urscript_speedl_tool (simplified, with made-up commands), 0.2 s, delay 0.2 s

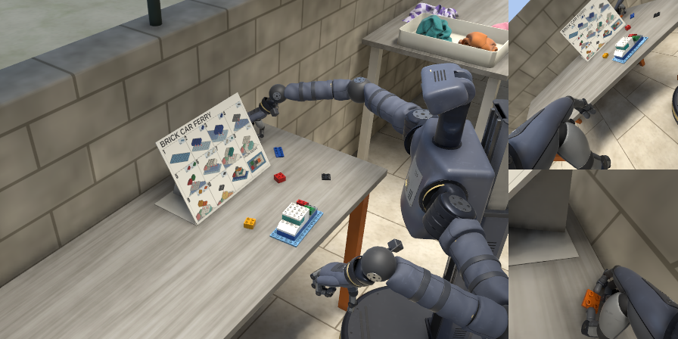R -14 1168 1887, -2 100 0, -100 -2 -2, 15, tips 17 25 107, 17 67 108, 6 44 71, -10 40 63, -21 39 57. L 196 1016 916, 0 100 0, 71 0 -71, 77, tips 15 -1 124, 24 -93 125, 6 -92 125, -10 -41 66, -21 -40 60. Base. Camera 1177, 0 57 82, 100 0 0

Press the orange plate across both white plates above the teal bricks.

right: speedl(in_tool([0.192, -0.149, -0.101, 0.00, 0.00, 0.00]), a=5)
right: rq_move(254)
right: set_thumb([0.000, 0.000, 0.000])
right: set_index([0.000, 0.000, 0.000])
right: set_middle([0.000, 0.000, -0.013])
right: set_ring([0.001, 0.004, -0.012])
right: set_little([-0.004, 0.000, -0.006])
left: speedl(in_tool([0.000, 0.000, 0.000, 0.00, 0.00, 0.00]), a=5)
left: rq_move(52)
left: set_thumb([0.000, 0.000, 0.000])
left: set_index([0.000, 0.000, 0.000])
left: set_middle([0.000, 0.000, 0.000])
left: set_ring([0.000, 0.000, 0.000])
left: set_little([0.000, 0.000, 0.000])
set_base([0.000, 0.000, 0.00])
